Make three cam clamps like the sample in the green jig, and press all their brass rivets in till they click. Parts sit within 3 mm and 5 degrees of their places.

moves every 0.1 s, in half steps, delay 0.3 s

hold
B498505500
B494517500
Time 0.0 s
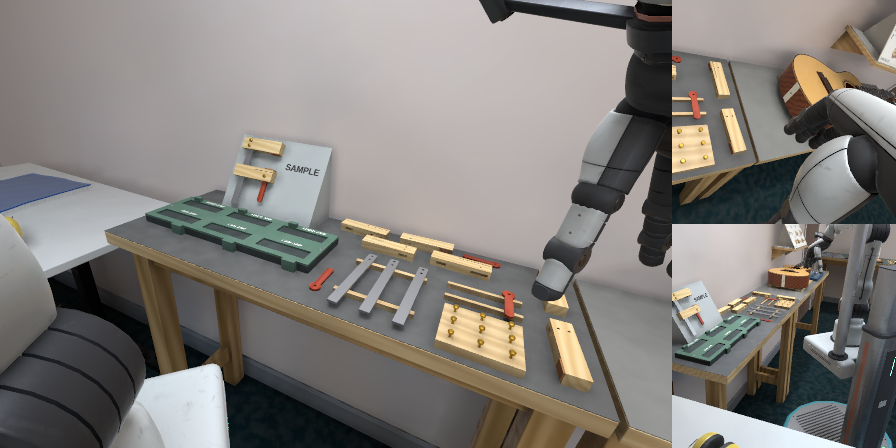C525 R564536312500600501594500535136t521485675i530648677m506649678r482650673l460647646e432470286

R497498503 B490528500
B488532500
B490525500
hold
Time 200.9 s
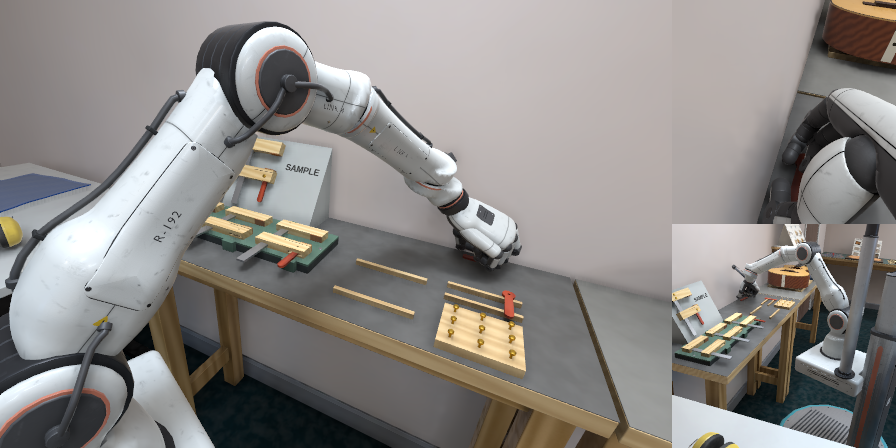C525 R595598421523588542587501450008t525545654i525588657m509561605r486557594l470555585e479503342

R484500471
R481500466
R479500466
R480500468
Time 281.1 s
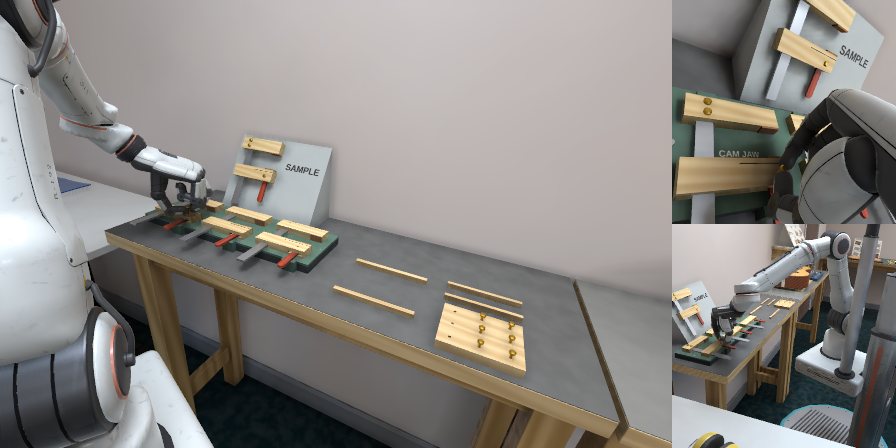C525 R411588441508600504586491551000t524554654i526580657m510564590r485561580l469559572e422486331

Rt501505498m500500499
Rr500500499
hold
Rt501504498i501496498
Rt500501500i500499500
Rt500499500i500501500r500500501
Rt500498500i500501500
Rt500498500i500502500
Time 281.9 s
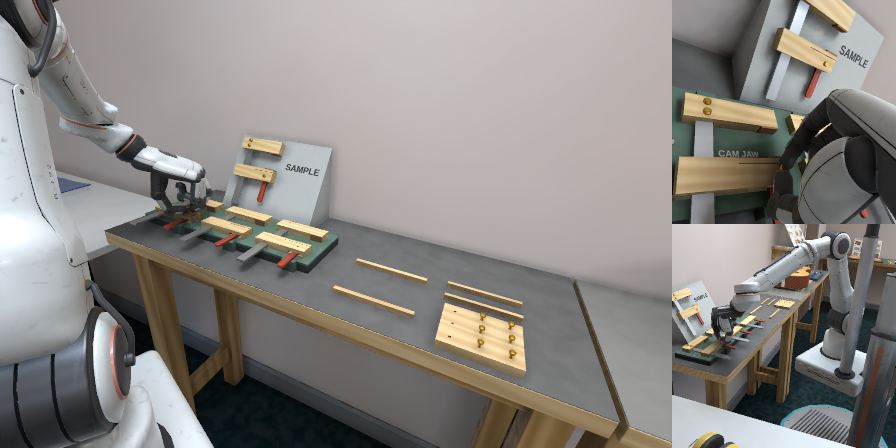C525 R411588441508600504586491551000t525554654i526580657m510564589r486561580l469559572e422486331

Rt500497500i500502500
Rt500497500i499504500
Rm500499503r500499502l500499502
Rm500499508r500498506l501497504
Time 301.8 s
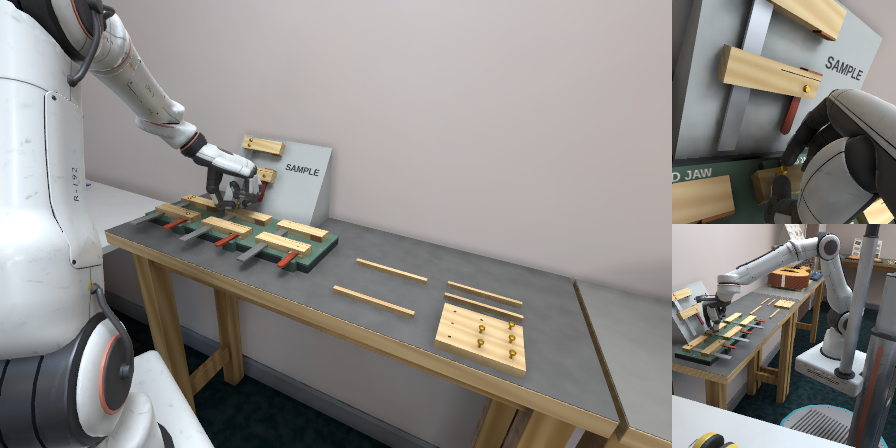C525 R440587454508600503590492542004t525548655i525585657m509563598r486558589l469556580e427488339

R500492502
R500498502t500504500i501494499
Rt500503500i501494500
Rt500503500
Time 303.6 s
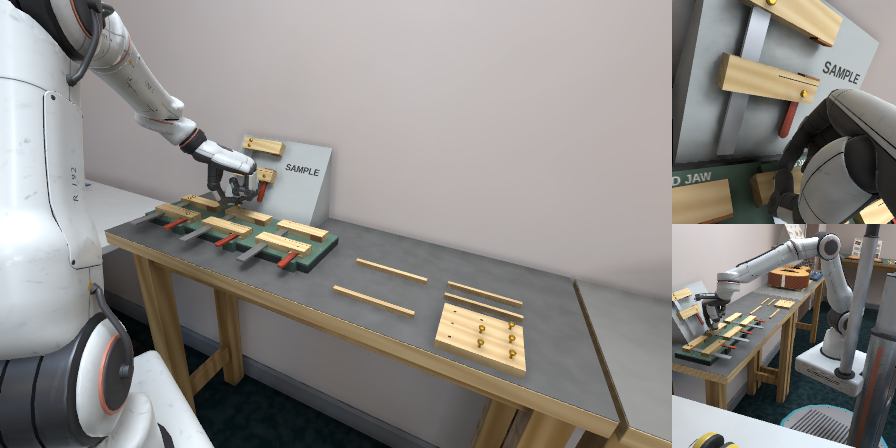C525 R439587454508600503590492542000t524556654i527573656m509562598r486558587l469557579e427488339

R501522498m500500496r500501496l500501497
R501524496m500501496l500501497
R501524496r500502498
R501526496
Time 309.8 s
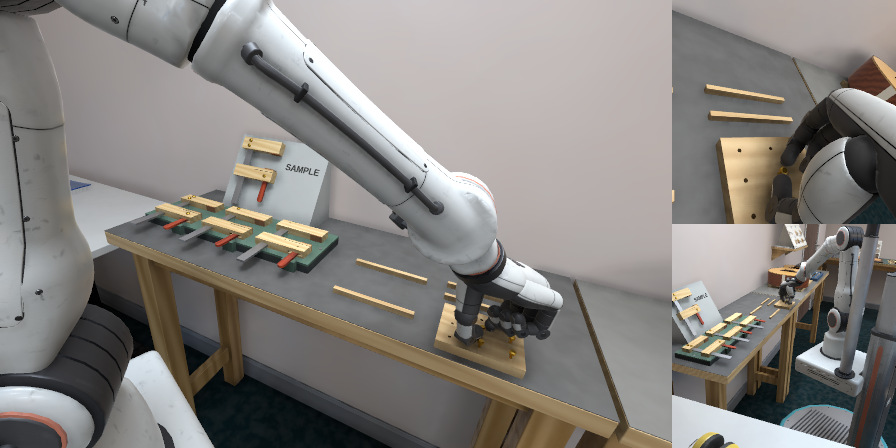C525 R566594350508600504590491542002t524550654i526585657m509562606r486557594l470555585e446481306

Ri500496500
Rt500503501
Rt500503501i500496500
Rt500499500i500500499
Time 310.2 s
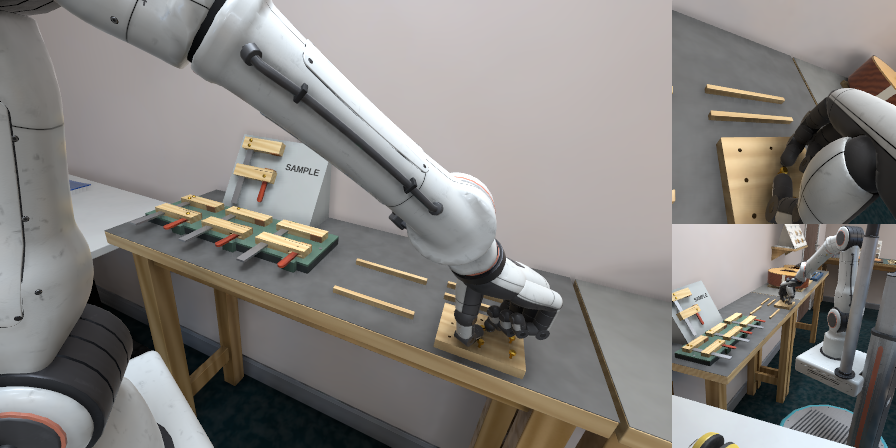C525 R566594351508600504590491542000t524552654i526584657m509562606r486557594l470555585e446481306

Rt501502498i501496497m500500498r500501498l500500498
Rt501505497i501493496m500499495r500500496l501500496
Rt501507497i501492496r500500496
Rm500500495r500500496l501501496
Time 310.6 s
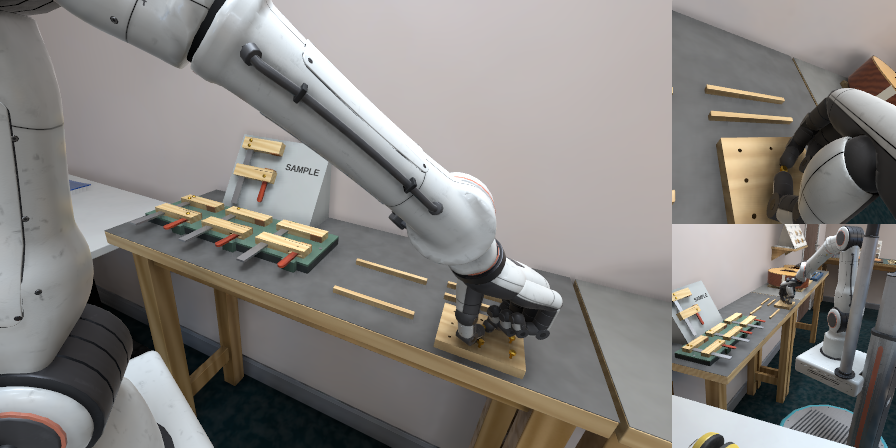C525 R566594351509600504590491542000t524553654i526582657m509562606r486557594l470555585e446481306

Ri501494498m500500495r500500496l501501496
Rr500500496
Rm500500496r500501496l500501497
Rt501507497i501493497m500500496r500501496l500501497
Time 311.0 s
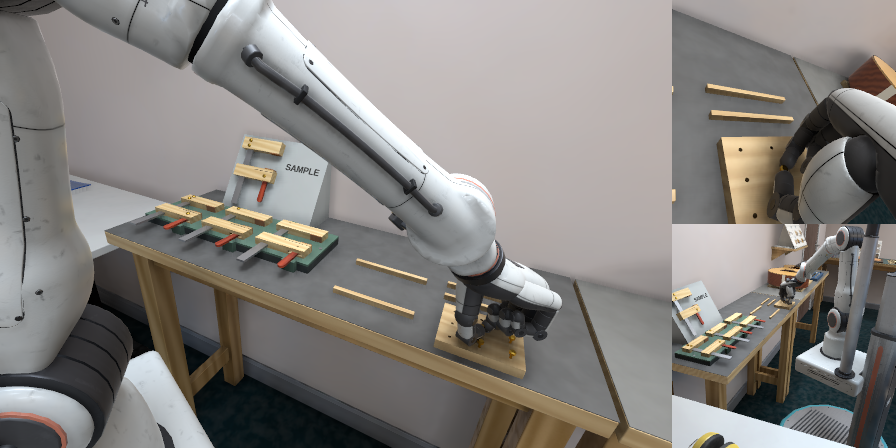C525 R566595351508600504590491542000t524554653i526579655m509561600r486557589l470556580e446481306

hold
R500494498m500500496r499501496l500501497
R500488498
R500480500t501505498i501495498m500501497r499501497l500501498
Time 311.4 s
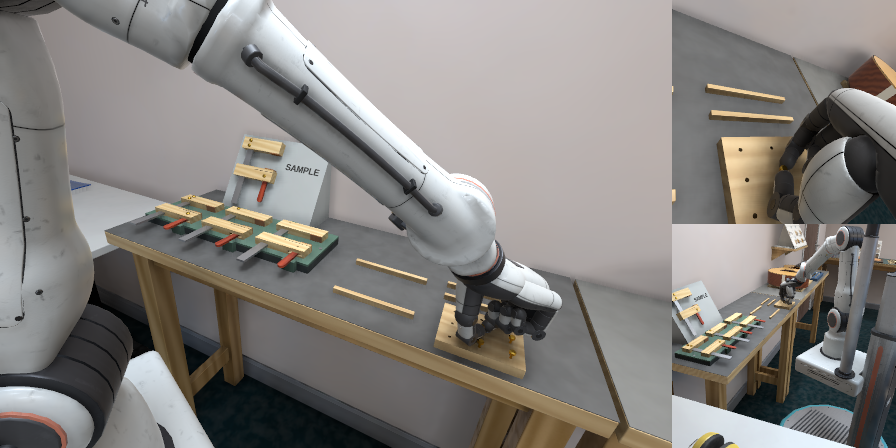C525 R566595351508600504590491542000t524554653i526579656m509561594r486558584l470557576e446481306

R497480503t501502500i500498500m500502498r500502498l500501498
R491482506i500498499r500502499l500501499
R483482513500500502500r500502500
R470476522t501504498i501496498l500500501
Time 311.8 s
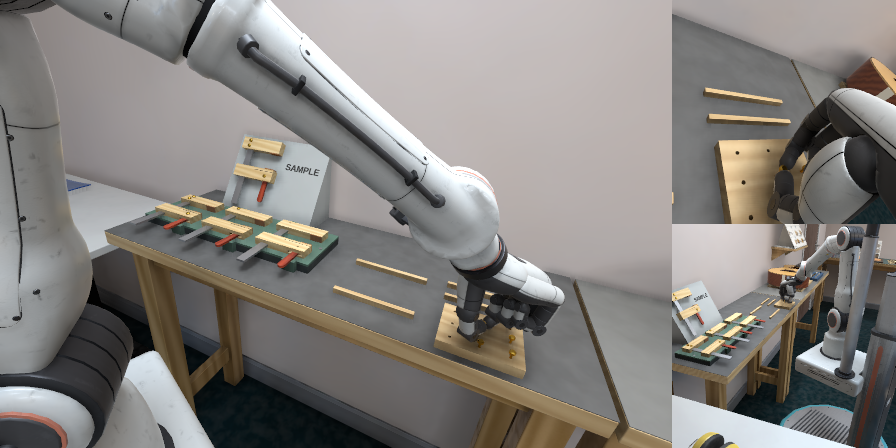C525 R566592351509600504590491542000t524554653i526579656m509562590r486558580l469559573e445481306

R457472534t501505498
R441468546
R431468555i501495498l501500500
R426474558t501506498i501494498r499501499
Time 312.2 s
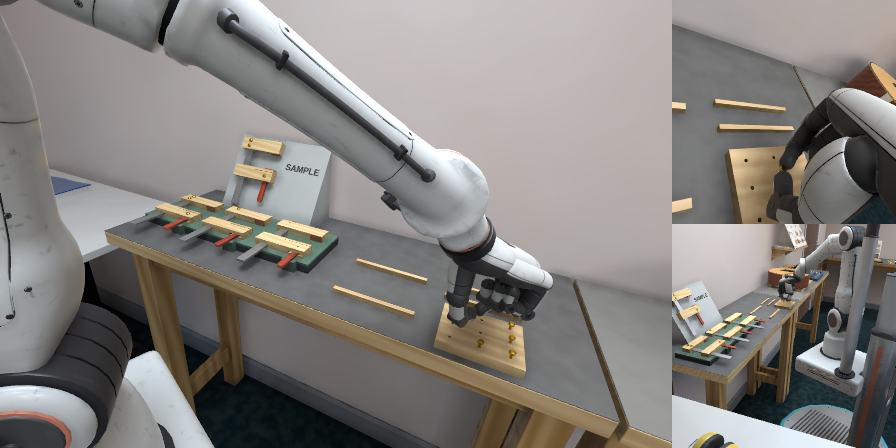C525 R561588354508600504591491541000t524554654i526580656m509563589r486560580l469559573e441481305

R423482561t501507497i501493497
R419492564t501508497
R418498566t501508496i501492496
R418500566
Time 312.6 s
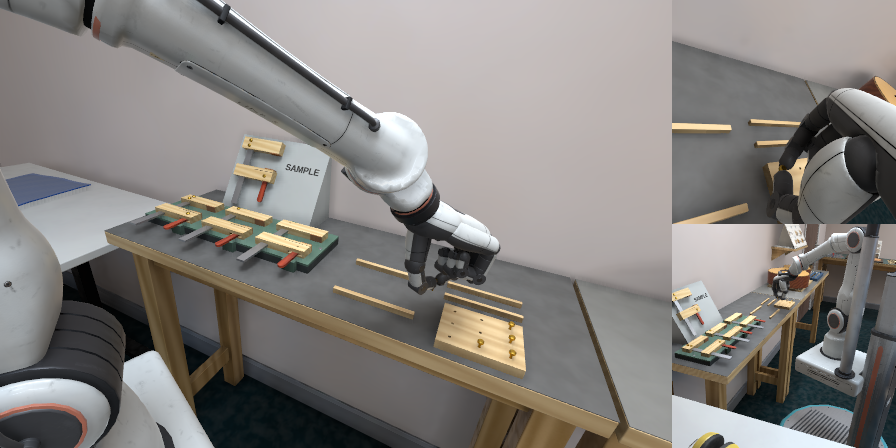C525 R546582366509600504591491541000t525554654i526579657m509563589r486561580l469559573e429481300

R419500564
R419502564t501508497l500500499
R418502566
R418502566
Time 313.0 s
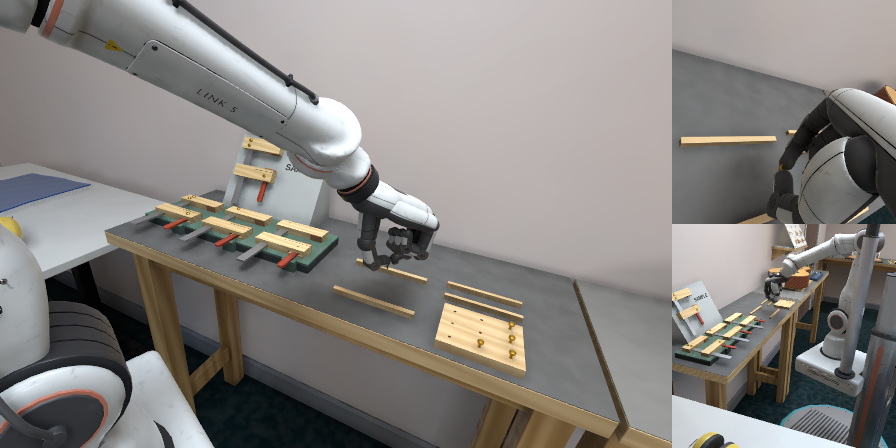C525 R525581382509600503591490541000t525555654i526579657m509563589r485561580l469559573e424482293

R418502566
R419502564
R415502565
R419502564
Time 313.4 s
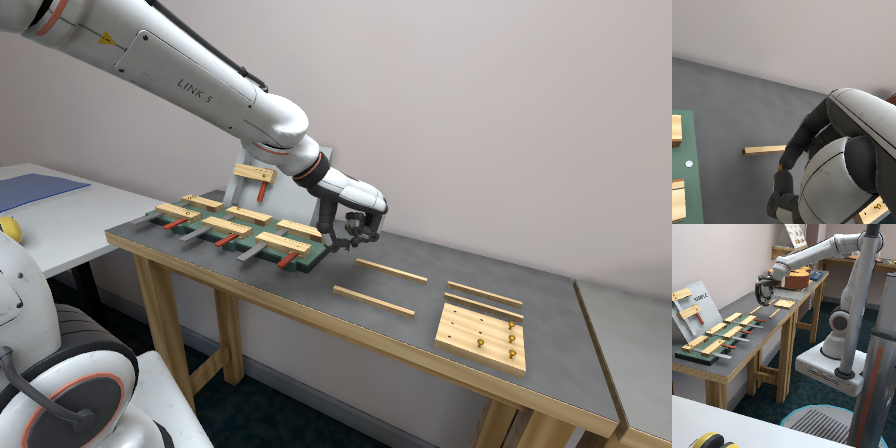C525 R510581394509600503591490541000t524555654i526579657m509563589r485561579l468559572e427482291

R419502564
R419502564
R417502564
R419502564
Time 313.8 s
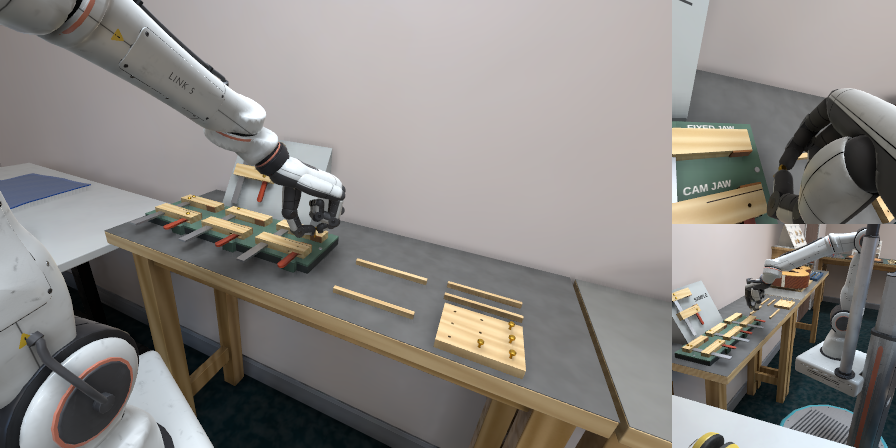C525 R492581409509599504591490541000t524555654i526579657m509563589r485561579l468559572e432481294

R419502564
R419502564
R417502564
R421504561
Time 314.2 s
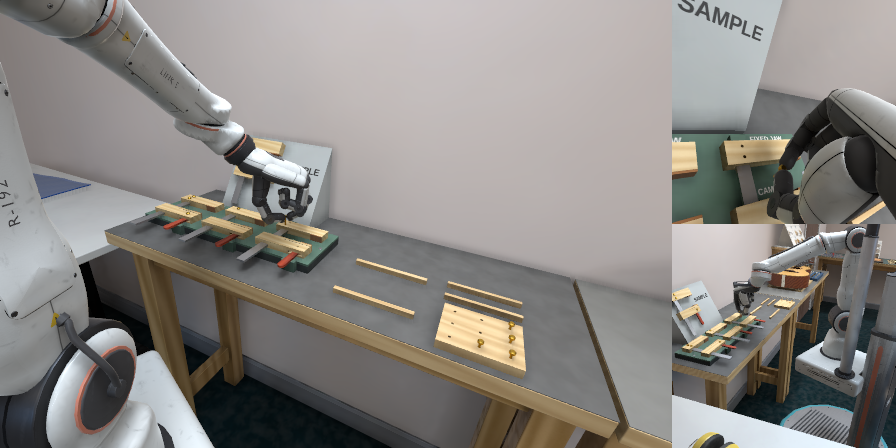C525 R474581423509600503591490541000t524555654i526579657m509563589r485561579l468559572e435480305

R421506561
R424508558
R431510555
R443512545
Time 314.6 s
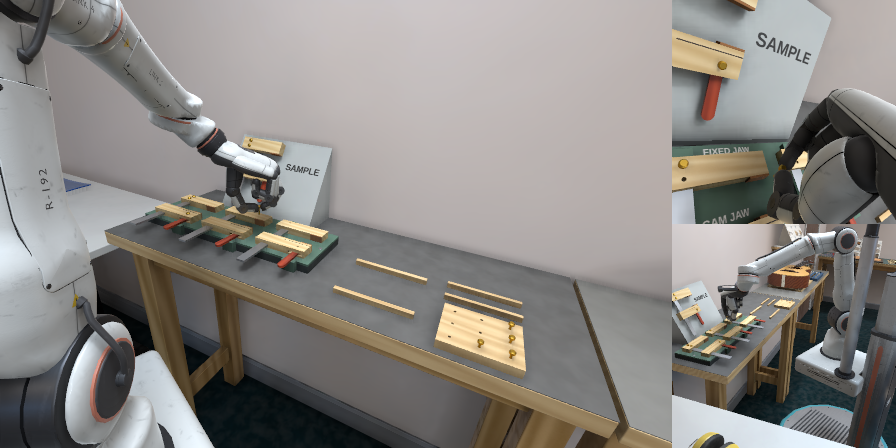C525 R455582437509600503591491541000t524555654i526579657m509563589r485561579l468559572e433482319

R457510534
R472506519
R484502510
R493502504t501507497m500501499
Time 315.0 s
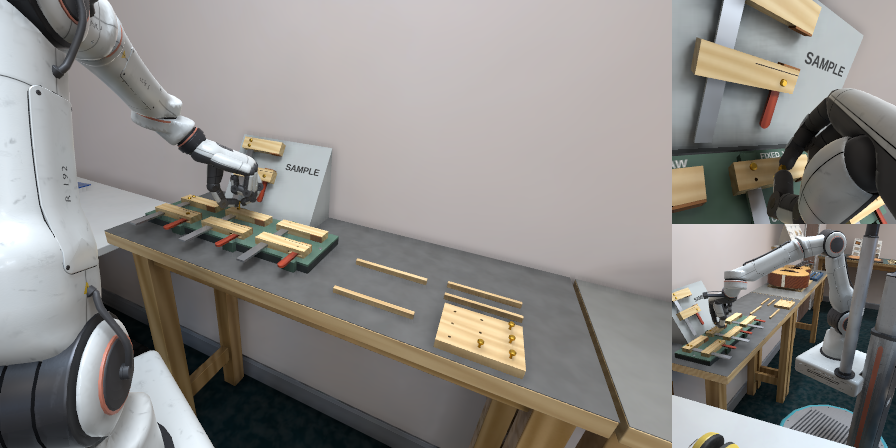C525 R441584448509600503591491541000t524555654i526579657m509563589r485561579l468559572e429486332

R500500500t500506497i501493497
Rt500503498i501496498
Rm500500501
Rt501503499l501500501
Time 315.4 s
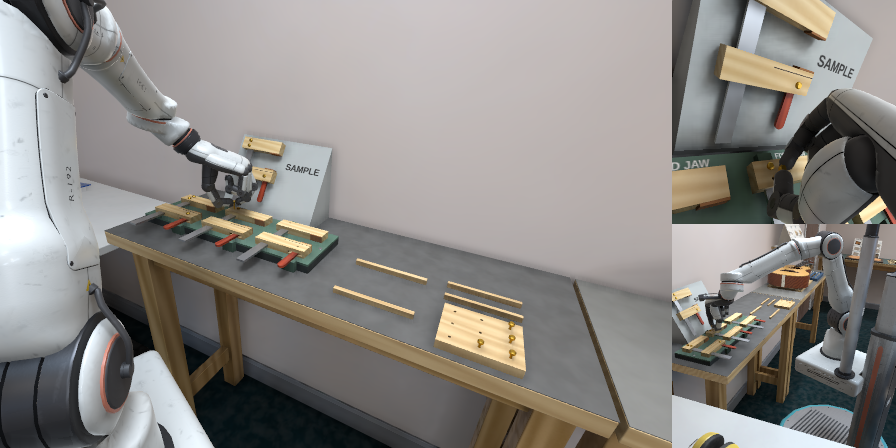C525 R437585451508600503591491542000t524555654i526579657m509564589r485561579l468559572e427487336

R501500498
R503502495
R503504495
R503504495
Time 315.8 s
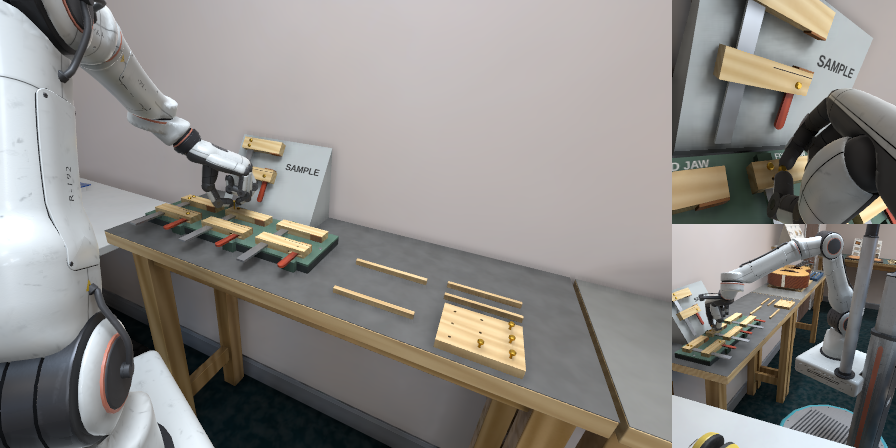C525 R438585451508600503591492542000t524554654i526579657m509564589r485561580l468559572e427487336

R501504496
R501502496
R501502498t500505498m500499501r500500501
hold
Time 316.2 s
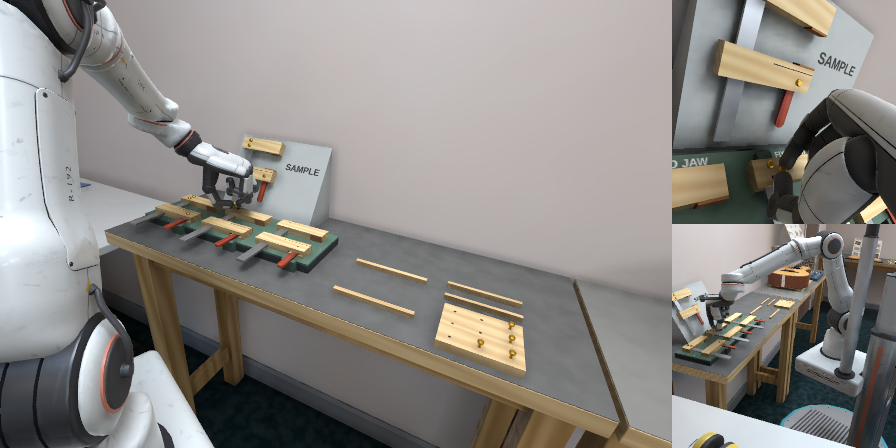C525 R438586450508600503591492542000t524554654i526579657m509564590r485561580l468559573e427487335

R501502498
hold
R500502498
hold
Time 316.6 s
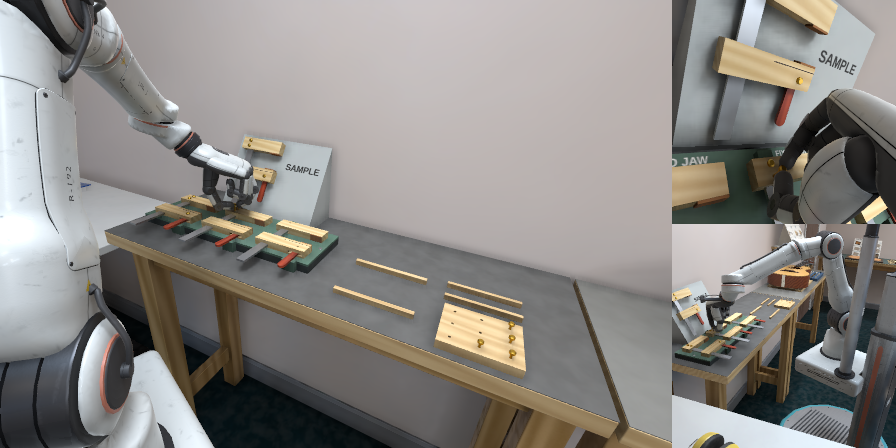C525 R438587450508600503591492542000t524554654i526579657m509563590r485561581l469559573e427487336

hold
R501502498
R501504498
hold
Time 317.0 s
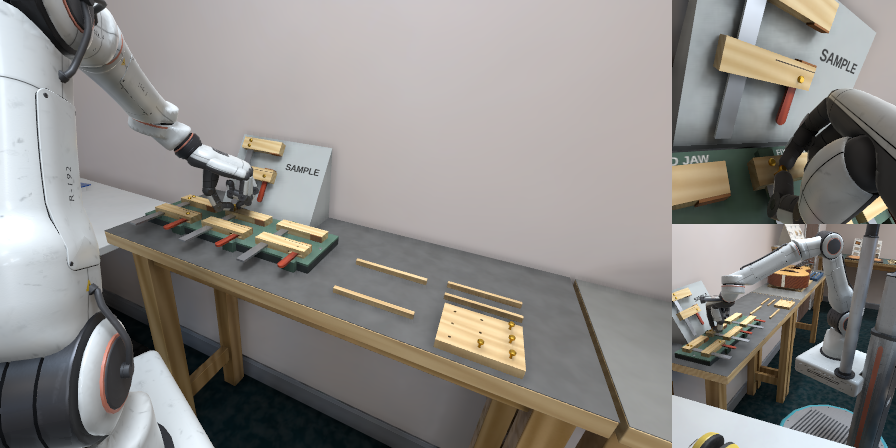C525 R438588450508600503591492542000t524554654i526579657m509563590r485561581l469559573e427487336

hold
R501498498t501505498m500501499r500500499
Rt502506498i501495498
hold
Rt501506498r500500499
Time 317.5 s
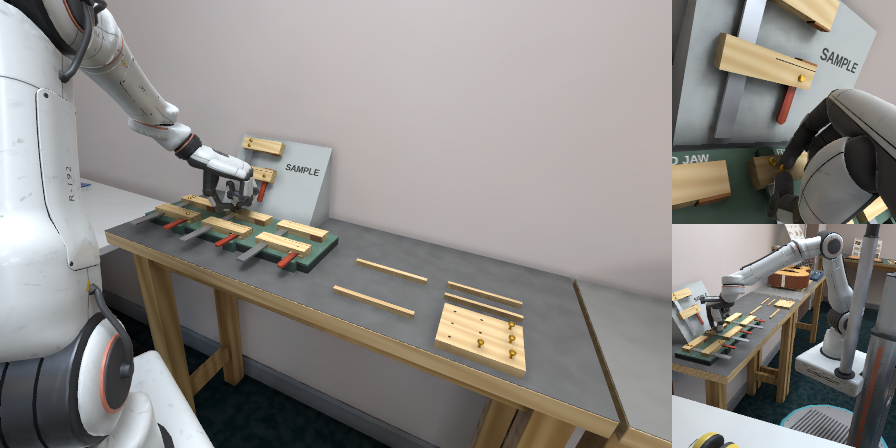C525 R438588450508600503591492542000t524554654i526579657m509563590r485561581l469559573e427487336

hold
hold
R500500500t500504498i500496498m500500499l501500499
Rl501500500
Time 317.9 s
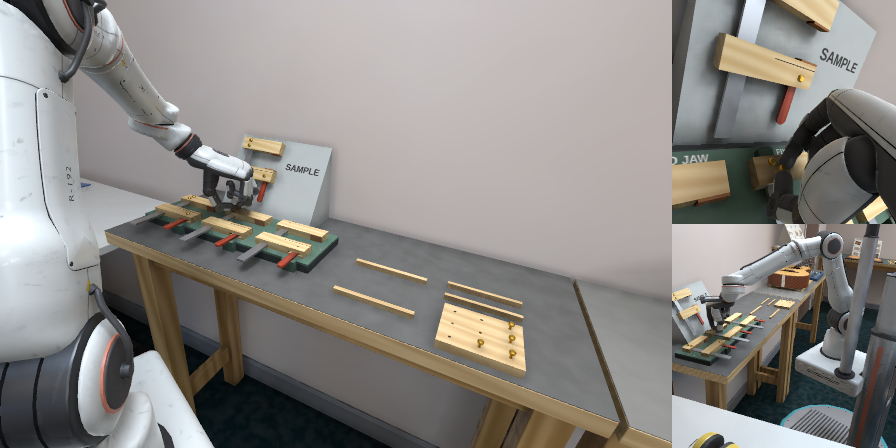C525 R438588450508600503591492542000t524555654i526579657m509564590r486561580l469559573e427487336

Rm500500501
R501502498t501504499
R501504498
R501504498t501504498i501495498
R501498498t501505498m500500499
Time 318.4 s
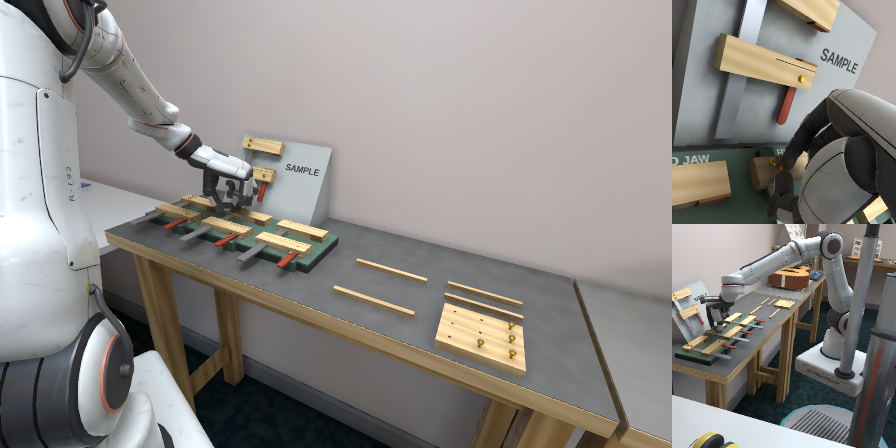C525 R438588450508600503591492542000t524554654i526580657m509564589r486561580l469559572e427487336

Rt501506498i501494498
Ri501494497
hold
hold
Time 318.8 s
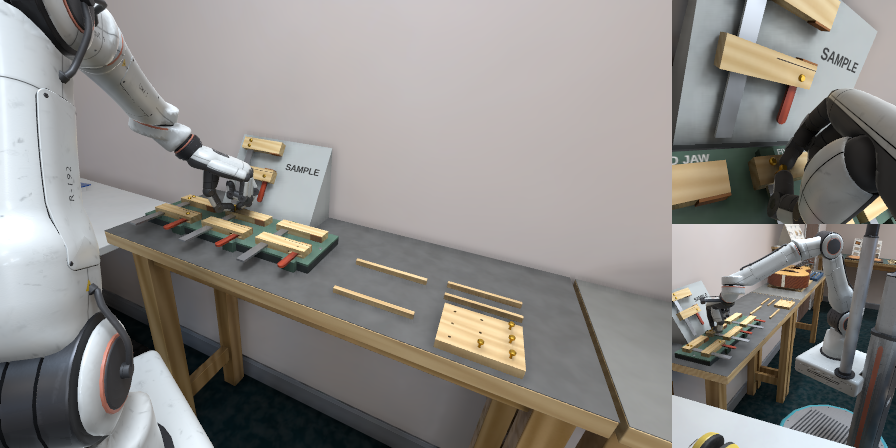C525 R438588450508600503591492542000t524555654i526579657m509564590r486561580l469559572e427487336

hold
Rt501504498i501496498
Rt500501500i500499500
Rt500499500i500501500
Rt500499500i500501500
Rt500498500i500502500
Rt500497500i500502500
Rt500496500i499504500
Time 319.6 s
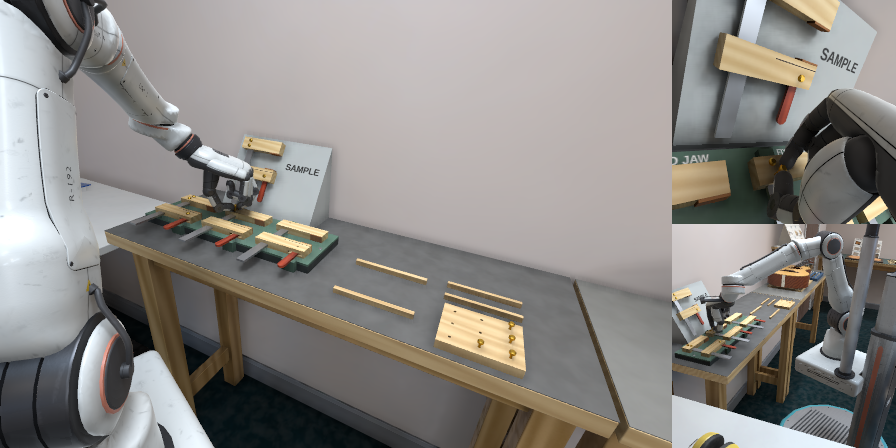C525 R438588450508600503591492542000t524554654i526580657m509564589r486561580l469559572e427487336

Rm500500501r500500501l500500501
R500498498m500499507r500500504l500499502
Rm500497511r500499506l501497507
R500496498m500498511r500495507l501498504
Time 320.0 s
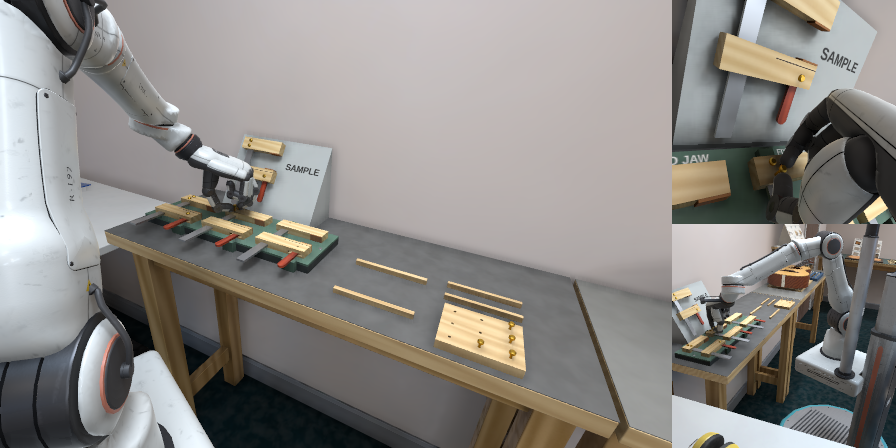C525 R438588450508600503591492542001t524551654i526583657m509564589r486561580l469559572e427487336

R501488498m500499508r500497508l501498507
R501480498m500500503r500500505l501499506
R501476498m499500503r500501505l501499506
R500478500t501503500i501496499m499501503r500500503
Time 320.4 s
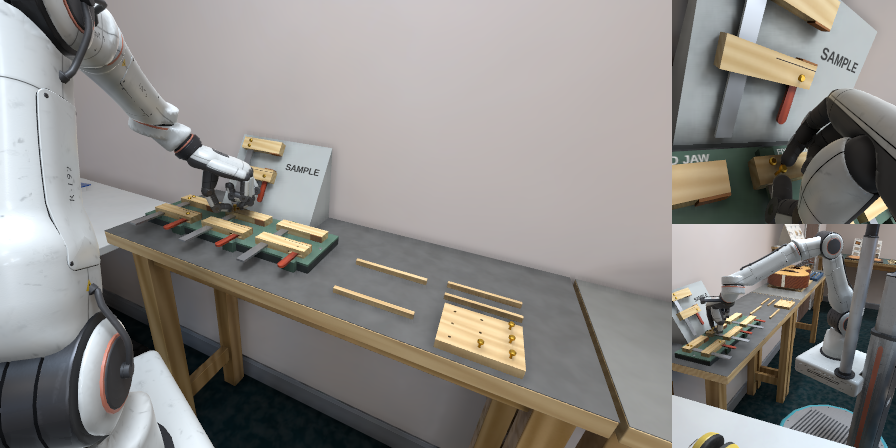C525 R438588450508600503591492542003t524549654i525585657m509561599r486559586l469557578e427487336

R498486500t501505500i501494499
R497494503m500501502r500499501
Ri500495500
R500500498t499502500i500495500
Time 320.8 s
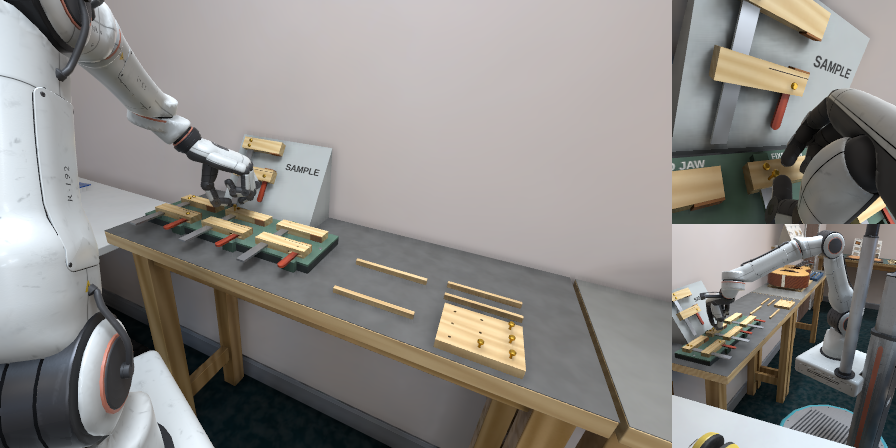C525 R438584450508600503591492542003t524549654i525585657m509561604r486558593l470555584e428486334

Rt499502500i500495500
Rt500503501i501495500
Rt500504501
Rt500504500
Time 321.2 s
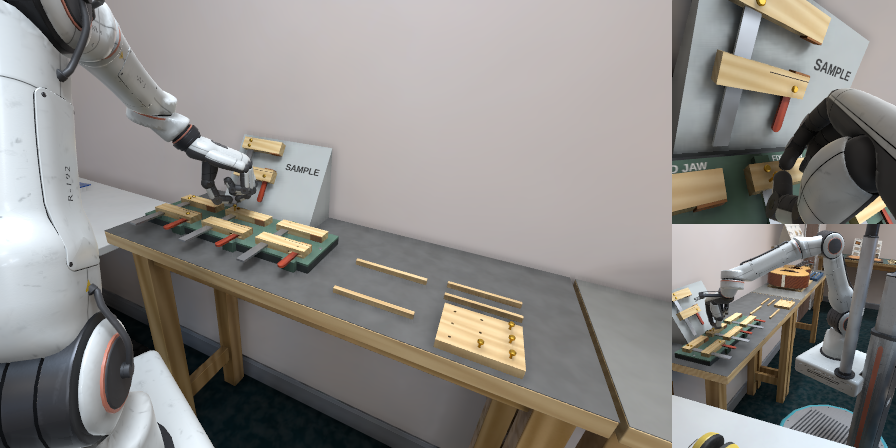C525 R437583450508600503591492542000t524554654i526578657m509562605r486557594l470555584e427487335

R502500500t500501499i500498499
R502504500t500502498i500496498m500500497r500500498l500500498
R500508498m500500495r500500496l501501496
R500510498r500500496
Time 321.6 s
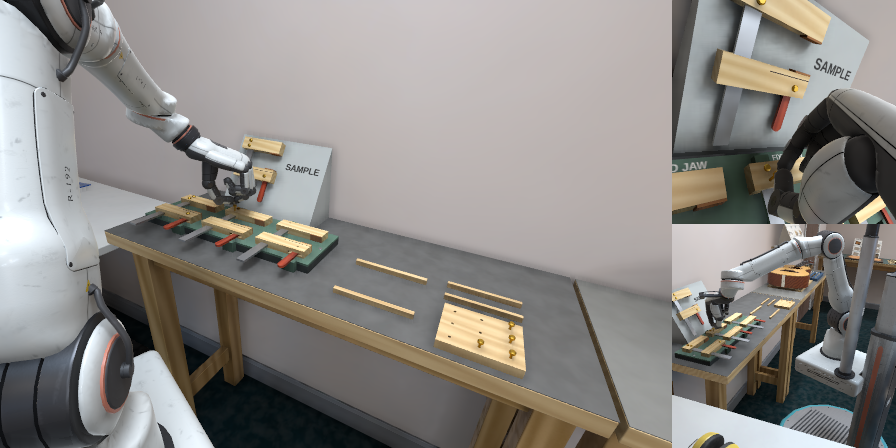C525 R438583451508600503591492542000t524557655i527575658m509562605r486557594l470555584e427487335

R500510498m500500496r500500496l501501497
R501514496m500500496r500501497l500501497
R501516496t501505498i501496498r500501497
R501514498t501508496i501493496m500500496r500501497l500501497
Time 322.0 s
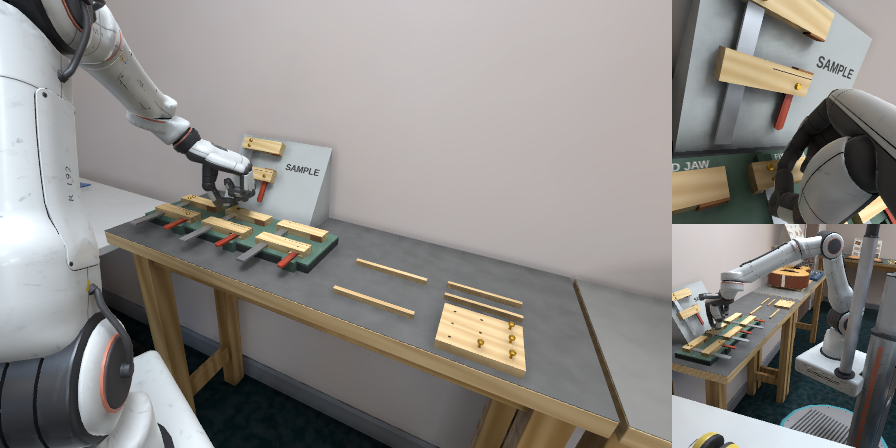C525 R437585451508600503591492542000t524556654i527573656m509562601r486557590l470556581e427487336

R501514498t502509496i502492496m500500496r500501496l500501497
R501518498m500500496r500501496l500501497
R501520498m500500496r500501496l500501497
R501524498m500501496r499501497l500501497
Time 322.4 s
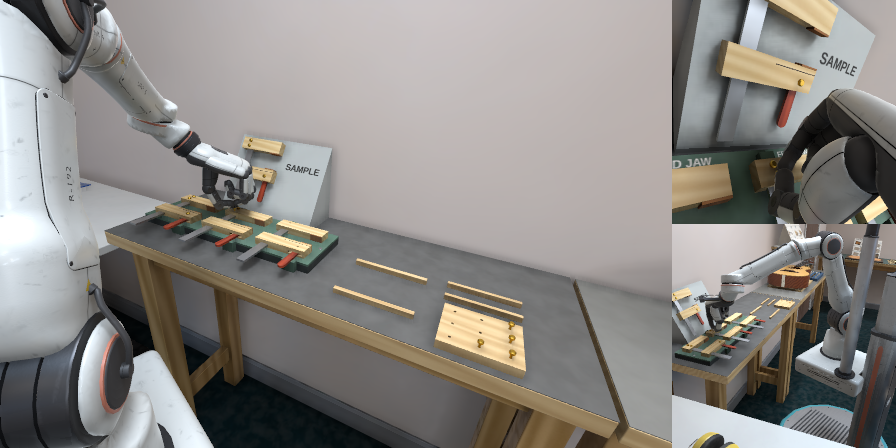C525 R437587451508600504591491542000t524557653i527573655m509562596r486558586l469558577e427487336

R501526498r499501497
R501526498m500501498r499502498
R502500500500500500500
R501498498m500501499r500502499
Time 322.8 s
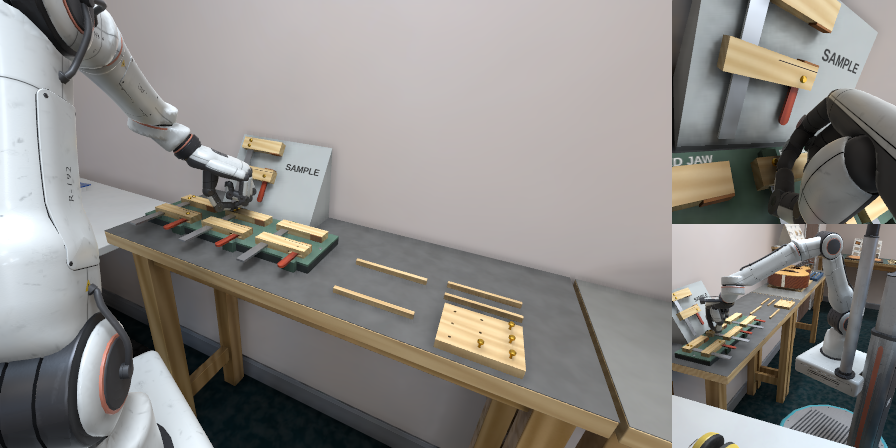C525 R437589451508600504591491541000t524557653i528573655m509563591r486559581l469559574e427487337

hold
R501502498
hold
hold
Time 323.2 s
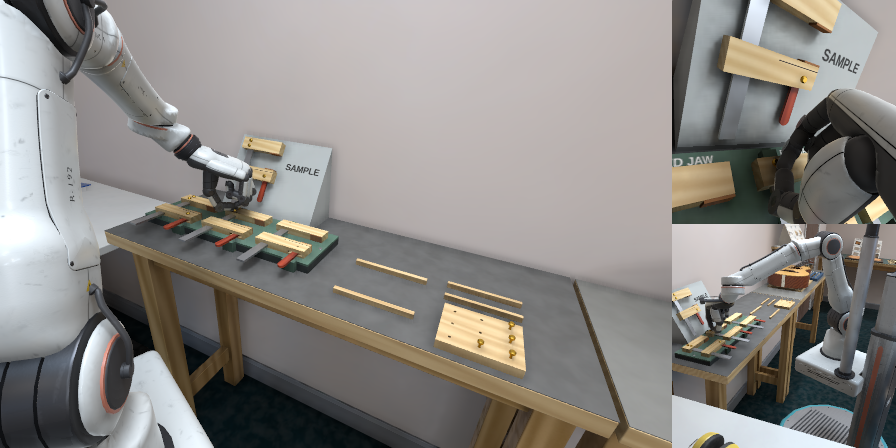C525 R437588451508600504591491542000t524557654i528573656m509564589r486561580l469559573e427487336

R501488498498500500500
R501476498
R501476498
hold
hold
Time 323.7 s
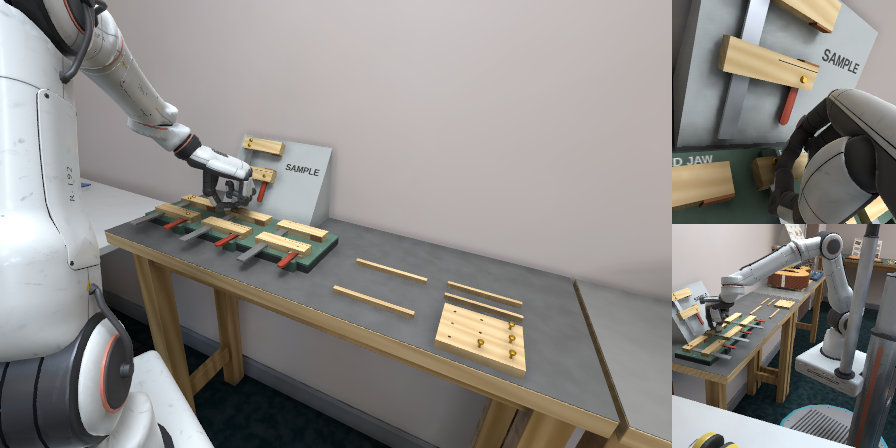C525 R437588451508600504591492542000t524557654i528573656m509564589r486561580l469559573e427487336

R500500498
hold
hold
R510498491t501507497i500494497m500499501r500500501
R522498480t501500499i500502499m500498507r500498506l501498505
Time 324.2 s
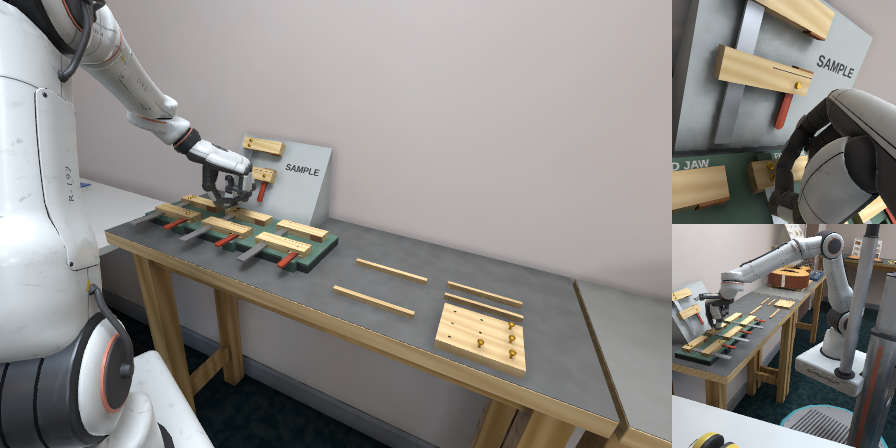C525 R437585451507600503591492542000t524557654i528573656m509564589r486561580l469559573e427487335

R539498465t500494500i499510500m500499508r500495508l502496507
R552498452500498500500t500491501i499512501m500498512r500498506l500498506
R570498435i498509501m500499510r500499503l500499503
R585498421500498500500r500500503l500500502
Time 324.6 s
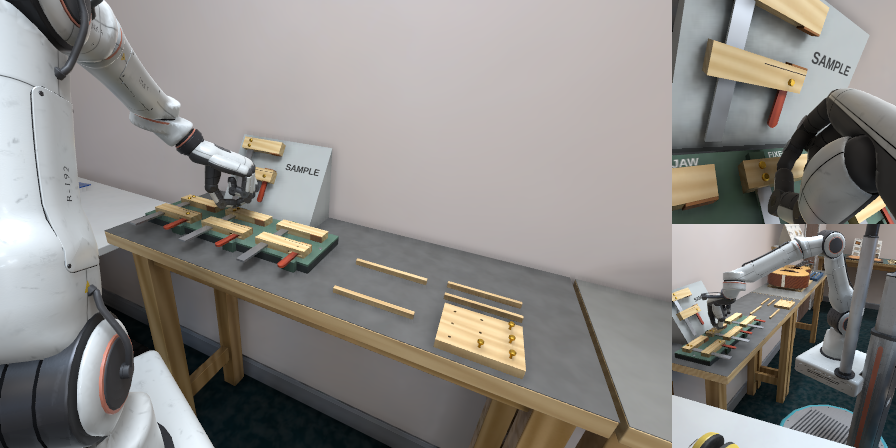C525 R441585448507600503591492542000t525557654i528574656m509563593r486560583l469558575e428486334

R594498414t500499500i499500500l501500502
R596498414500498500500m500501501r500500503l501500502
R601498410500498498500t500501500r500500503l501500502
R601498409r500500503l500500503
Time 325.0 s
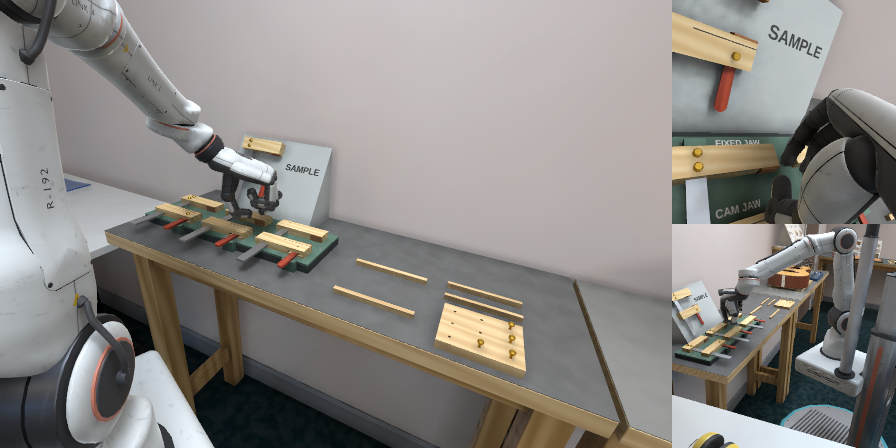C525 R457585433507600504590492543003t524548655i526585657m509561605r486557589l469556580e433482320

R597498411500500498500r500500503
R597498411500498498500l500500502
R599498411
R599498411499500496500
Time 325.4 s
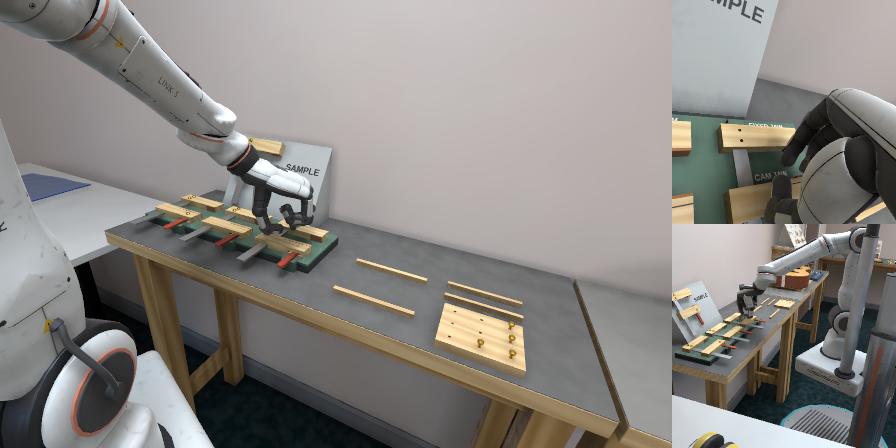C525 R479585414506600504589493545003t524549655i525585657m509562605r486557593l469556583e434480301

R599498411499498496500l501500500
R599498411
R596498414
R591498419499500496500
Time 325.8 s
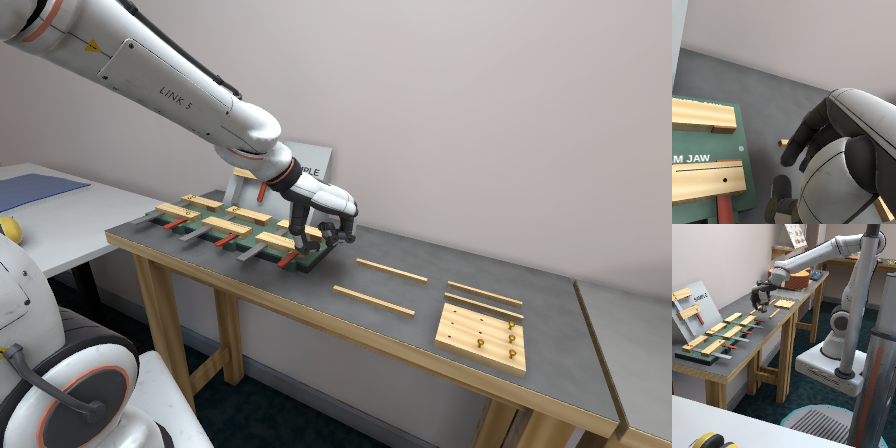C525 R501585395506600505588493547003t524549655i525585657m509562605r486557594l469556585e428482288

R584496425
R581496428498500499500
R576498433498498499500t500501500
R577500431
